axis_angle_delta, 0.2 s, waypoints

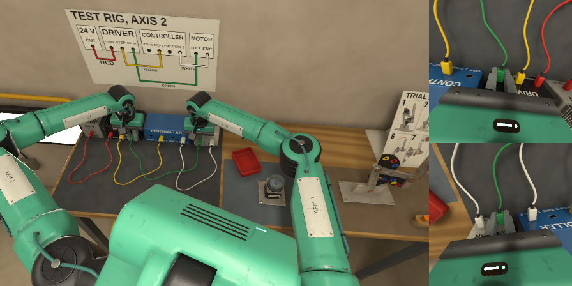R 633 157 43, 0 0 -100, -19 98 0, 16. L 584 420 44, 0 1 -100, -18 98 1, 16. Base. Camera 13 -21 863, 61 12 -79, 24 -97 4

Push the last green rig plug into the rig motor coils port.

right position: 1.0 0.1 0.0; rotation: 0.34 -0.94 -0.09 0.8; gripper: 0.0
left position: 0.9 0.2 0.1; rotation: 0.15 -0.99 0.06 0.8; gripper: 0.0
